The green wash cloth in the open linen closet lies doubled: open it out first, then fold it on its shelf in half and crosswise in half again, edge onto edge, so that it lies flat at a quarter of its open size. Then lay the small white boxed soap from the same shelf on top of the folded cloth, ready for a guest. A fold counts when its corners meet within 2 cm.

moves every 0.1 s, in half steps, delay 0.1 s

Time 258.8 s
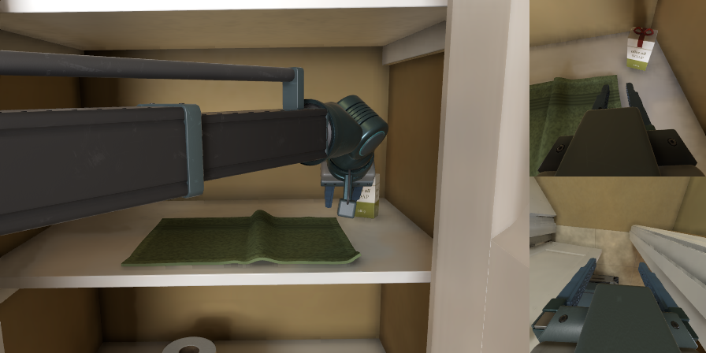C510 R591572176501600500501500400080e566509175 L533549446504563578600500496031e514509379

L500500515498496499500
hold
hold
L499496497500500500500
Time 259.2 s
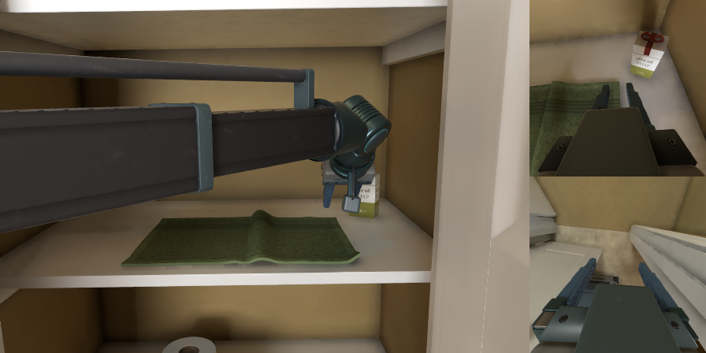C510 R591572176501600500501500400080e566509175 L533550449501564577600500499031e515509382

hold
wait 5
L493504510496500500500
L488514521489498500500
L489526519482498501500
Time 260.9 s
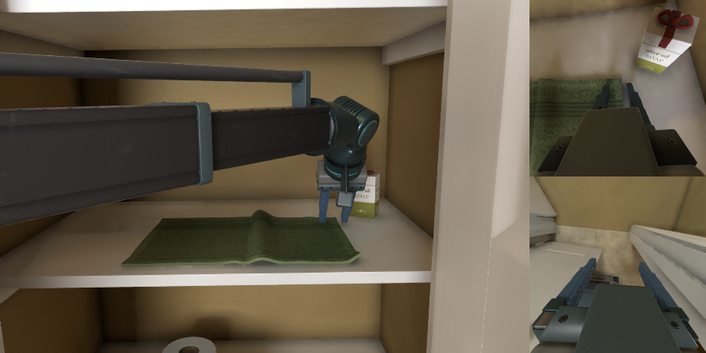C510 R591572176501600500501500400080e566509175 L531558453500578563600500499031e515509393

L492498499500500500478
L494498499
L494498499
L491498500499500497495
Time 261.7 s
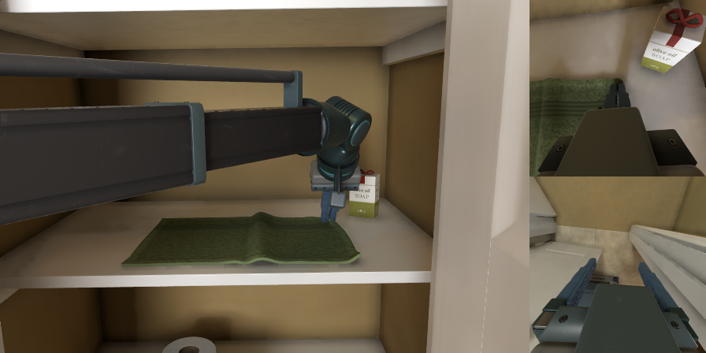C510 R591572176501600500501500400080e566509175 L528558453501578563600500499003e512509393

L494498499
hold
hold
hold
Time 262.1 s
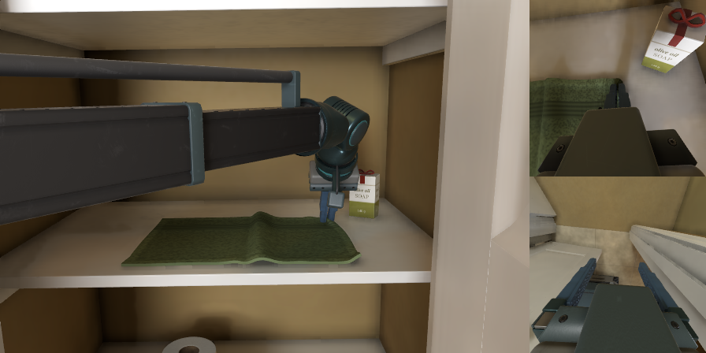C510 R591572176501600500501500400080e566509175 L528558453501578563600500499003e512509393

L489486495508496501500
L483474490517494501500
L477460483524490500500
L469452477529488500500
L458456468526482501500
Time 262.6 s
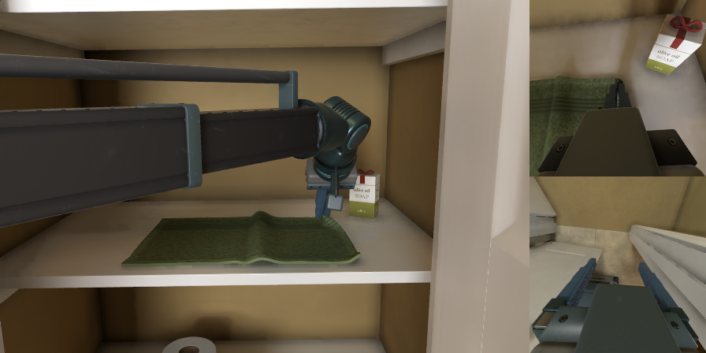C510 R591572176501600500501500400080e566509175 L524553450497569572600500504003e510509384

L448466461517476501500
L442478458511470500500
L438484458506468501500
L433490463504468502500
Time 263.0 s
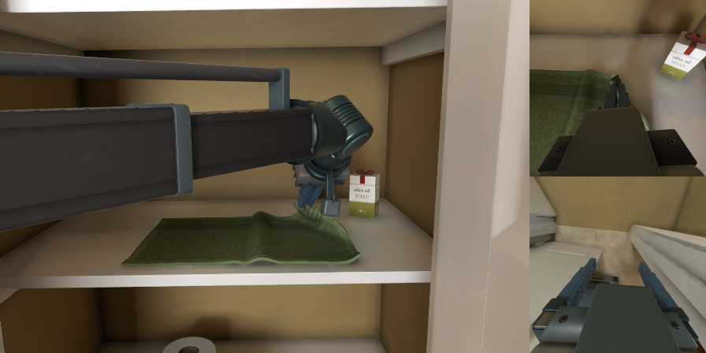C510 R591572176501600500501500400080e566509175 L513547442483561577597500522003e507509373

L427492467502472501500
L423496472500476500500
L420496477500480500500
L421496486500486500500
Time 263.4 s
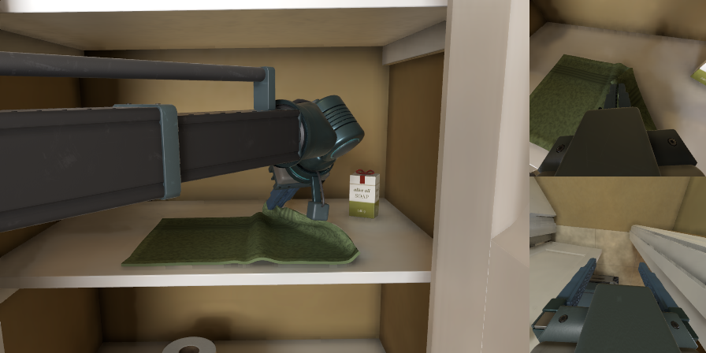C510 R591572176501600500501500400080e566509175 L498547436468560573591500540003e500509370

L421496495
L423498509500506500500
L429498521498516499500
L432500528498522499500
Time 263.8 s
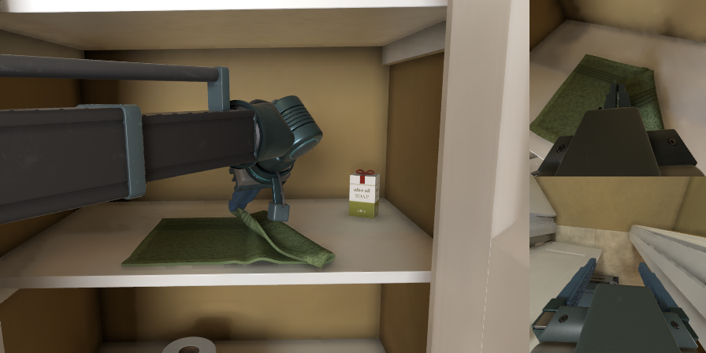C510 R591572176501600500501500400080e566509175 L481547436468560573591500541003e484509370

L437500533498526499500
L441498537500528500500
L444500541498528499500
L450502543498530499500
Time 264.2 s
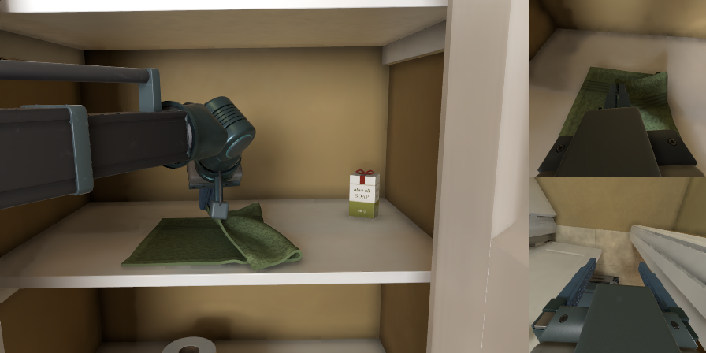C510 R591572176501600500501500400080e566509175 L468548444482561577597500523003e465509374

L455502546498530499500
L466500542498528499500
L474500534498524499500
L485498519500514500500
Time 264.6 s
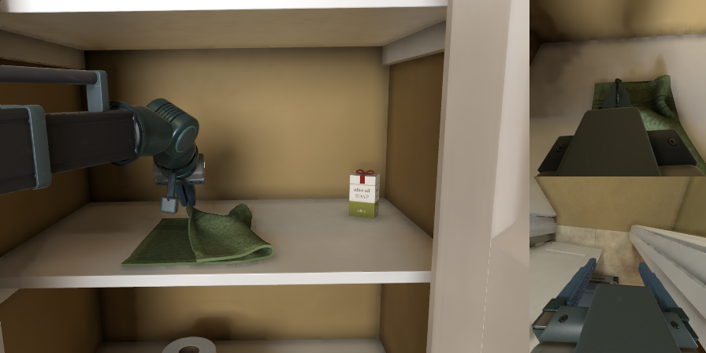C510 R591572176501600500501500400080e566509175 L460549453498563578600500502003e451509381

L492496507500506500500
R499498497 L497496501
L498498499500502500500
hold
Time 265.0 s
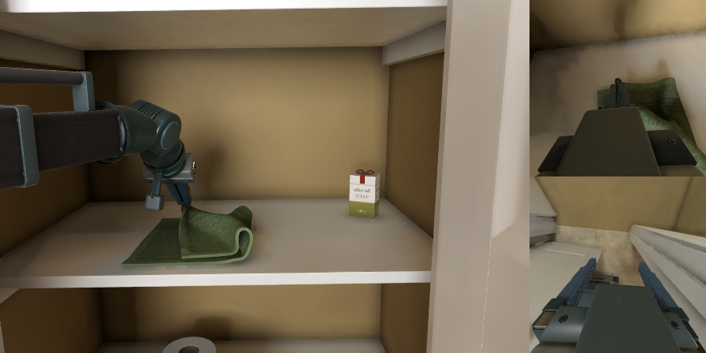C510 R591572176501600500501500400080e566509175 L458549455502563578600500498003e449509382

L498496499
hold
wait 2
R498498499 L493500497498500499500
L486506496496500500500
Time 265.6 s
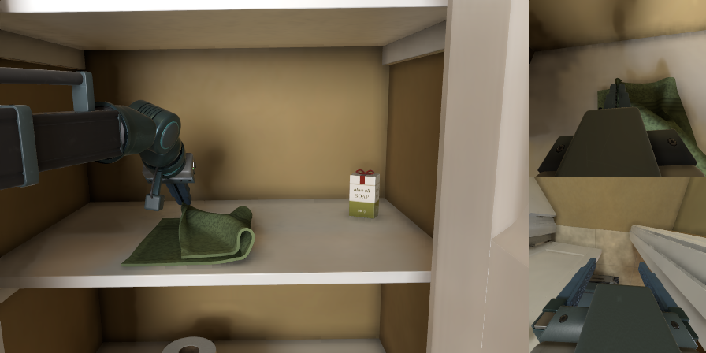C510 R591572176501600500501500400080e566509175 L458549455502563577600500498003e449509383

L480510495493500501500
L478512495491500500500
L481510494492500499500
L485508495494500499500
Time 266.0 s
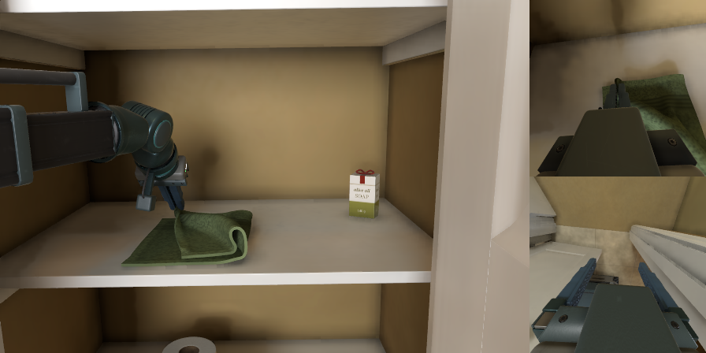C510 R591572176501600500501500400080e566509175 L454552454502568573600500498003e445509384

L489504495
L493500497498500499513
L496498498
L497496501
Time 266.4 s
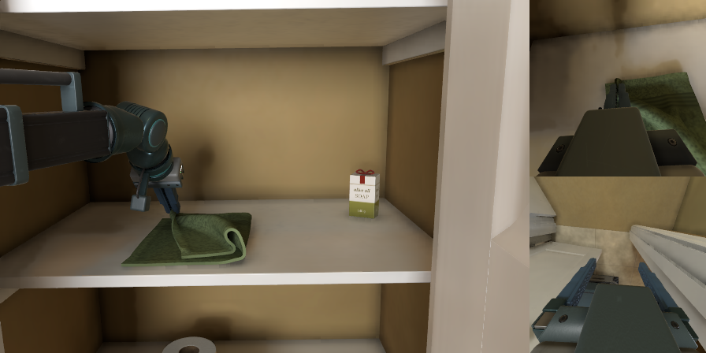C510 R591572176501600500501500400080e566509175 L453553454502570572600500498003e444509385

L496496500
L493494497502502501520
L493486497506500501500
L493474497513500500507
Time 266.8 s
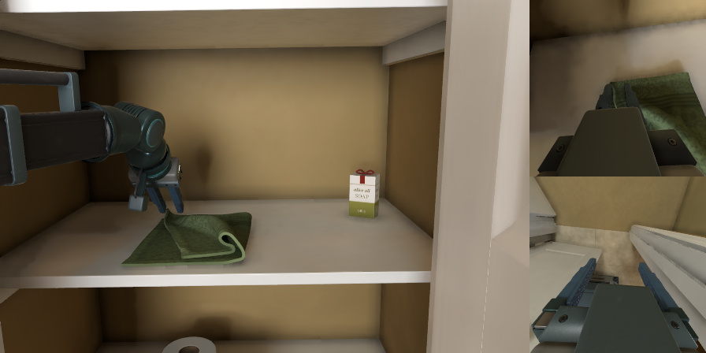C510 R591572176501600500501500400080e566509175 L452552454502568573600500498023e443509384

L494462493521498498500
L493456486524496500500
L499464464520492500500
L504476443513486501500
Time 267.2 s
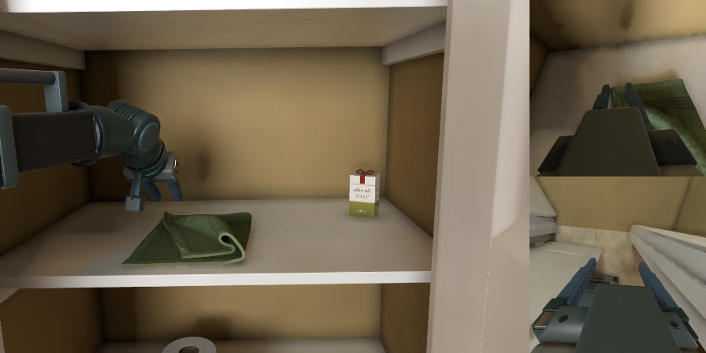C510 R591572176501600500501500400080e566509175 L451545450499557582600500501030e444509375

L508484429508482501500
L508488425504480500500
L510492421503482499500
L514496416500484500500
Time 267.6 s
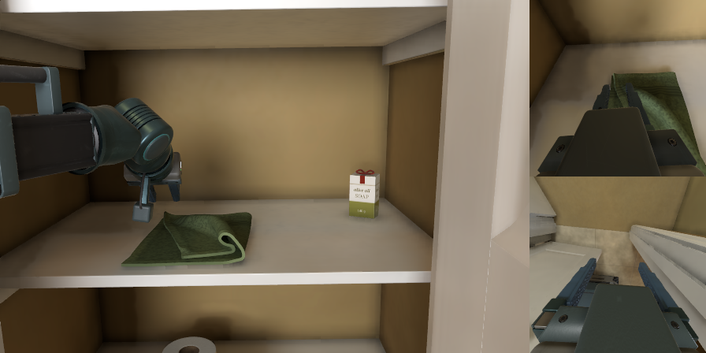C510 R591572176501600500501500400080e566509175 L454543435488554584599500514030e451509359

L517500413498486499500
L519504414496488498500
L522508413494490499500
L525512417492490499500
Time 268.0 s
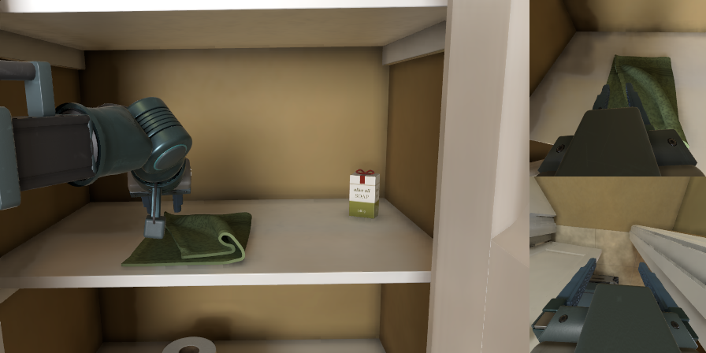C510 R591572176501600500501500400080e566509175 L458544416481556581597500523030e457509344

L523514429492492499500
L519512445492496499500
L512508464495498498500
L506504483
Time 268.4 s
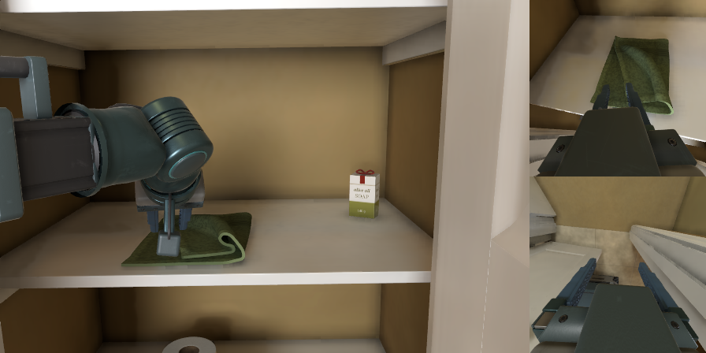C510 R591572176501600500501500400080e566509175 L463547404478560577596500527030e461509335

L501502494498500499500
hold
L498498499
hold
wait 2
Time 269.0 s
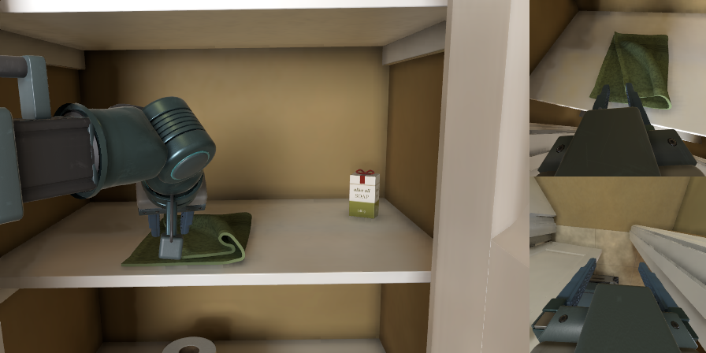C510 R591572176501600500501500400080e566509175 L463547404479561576596500527030e461509335

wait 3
L503500512498494499500
L509504524496488498500
L514516526490486498500
L512524521485488495500
L508528512482492492500
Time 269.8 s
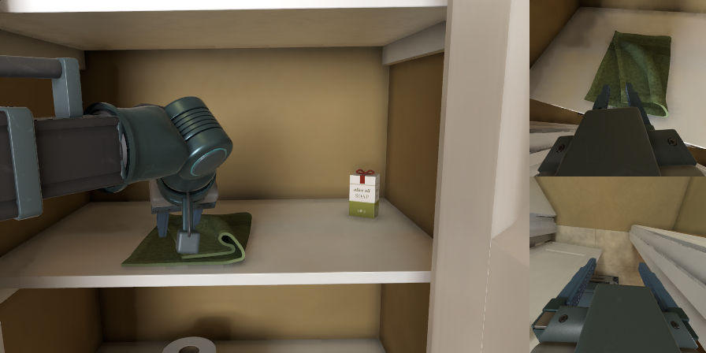C510 R591572176501600500501500400080e566509175 L466550408474565571594500534030e468509344

L501528503482496492500
L498522499485500493500
L499514497489502495500
L499508497495500498500
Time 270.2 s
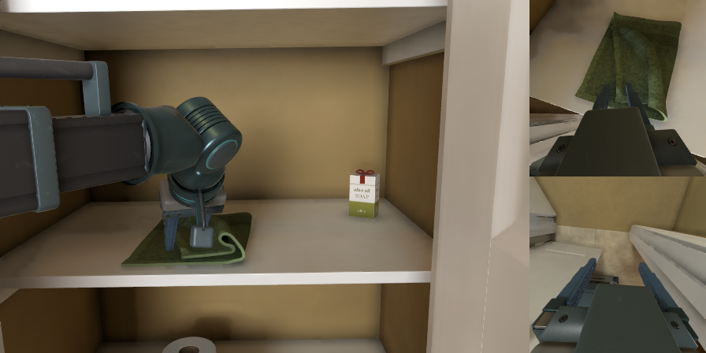C510 R591572176501600500501500400080e566509175 L466556409476574563593500537030e467509349

L498502499496500498493
L498498499498500499500
L500496500500500500485
L502496501
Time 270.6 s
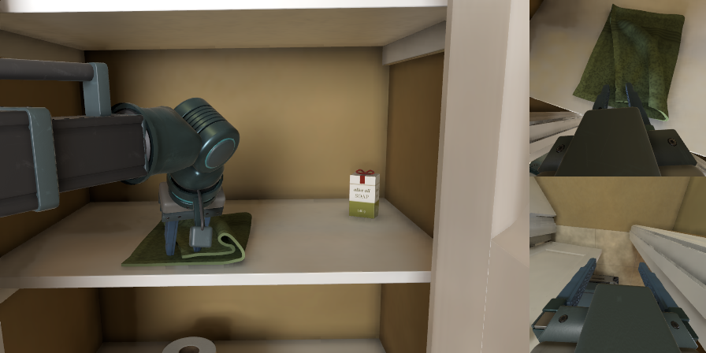C510 R591572176501600500501500400080e566509175 L466557409476576561593500536030e467509350

L504496502500500500479
L504496500
L504498500500500500495
L505498502
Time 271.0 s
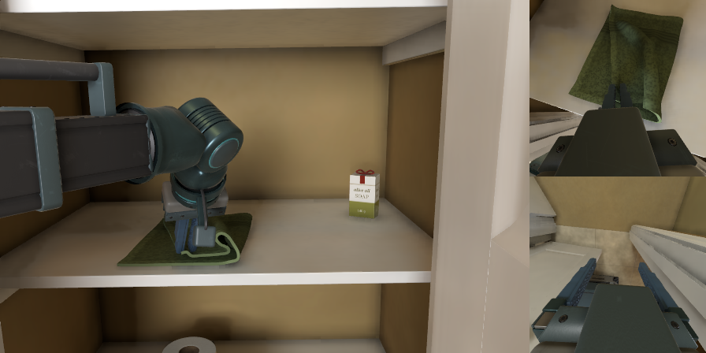C510 R591572176501600500501500400080e566509175 L468557410476575561593500537003e468509350

L505498502
L505496502
L504496500
hold
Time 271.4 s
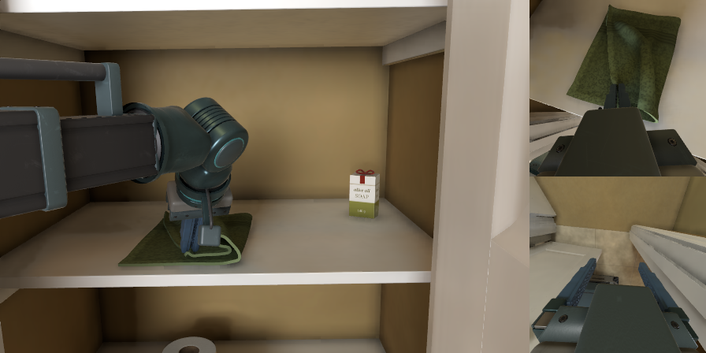C510 R591572176501600500501500400080e566509175 L469557410476575561593500537003e470509351

hold
L498498499
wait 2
L496486498505502502500
L492474499514504504500
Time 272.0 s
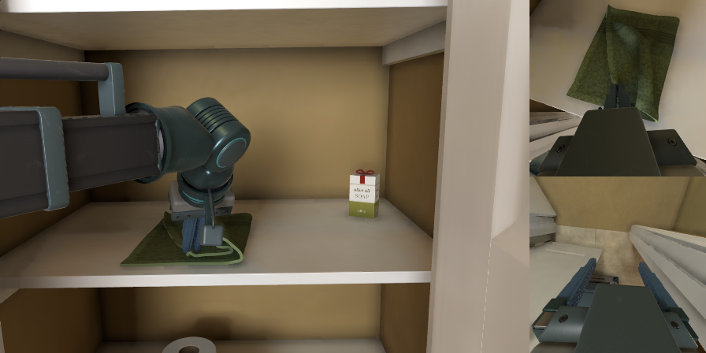C510 R591572176501600500501500400080e566509175 L469556410476574562593500536003e470509350

L485464495521506507500
L477460492521510507500
L468468488515516505500
L458480485508522501500
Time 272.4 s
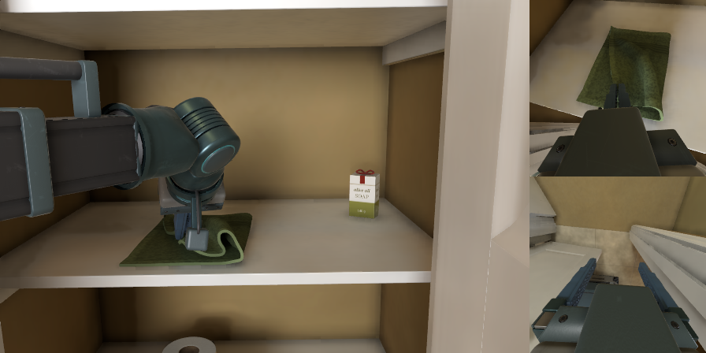C510 R591572176501600500501500400080e566509175 L465550409478564573596500529003e464509342

L454490486504526500500
L456496485500526500500
L458504485496524500500
L458512485492522499500
